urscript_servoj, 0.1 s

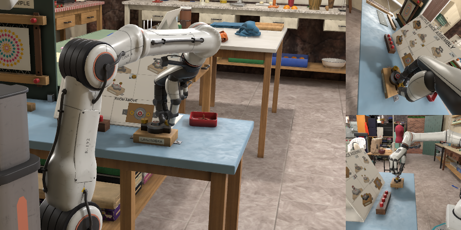R joints 8 4 89 9 91 -104, 573 66 878, 0 0 -100, 44 90 0, 10, tips 21 50 177, 34 81 178, 8 82 178, -14 61 79, -31 59 72. Torso joints 187. Base. Camera -699 -724 1334, 82 50 -29, 53 -85 3
servoj([0.1317, 0.0751, 1.5610, 0.1589, 1.5801, -1.8101])
rq_move(236)
set_thumb([0.021, 0.050, 0.177])
set_index([0.034, 0.081, 0.178])
set_middle([0.008, 0.082, 0.178])
set_ring([-0.014, 0.061, 0.079])
set_little([-0.031, 0.059, 0.072])
set_torso([0.187])
set_base([0.000, 0.000, 0.0000])

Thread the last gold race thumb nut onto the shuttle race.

servoj([0.1275, 0.0544, 1.5885, 0.1713, 1.5251, -1.7371])
rq_move(255)
set_thumb([0.024, 0.066, 0.172])
set_index([0.032, 0.074, 0.175])
set_middle([0.008, 0.076, 0.175])
set_ring([-0.014, 0.062, 0.079])
set_little([-0.030, 0.059, 0.072])
set_base([0.000, 0.000, 0.0003])
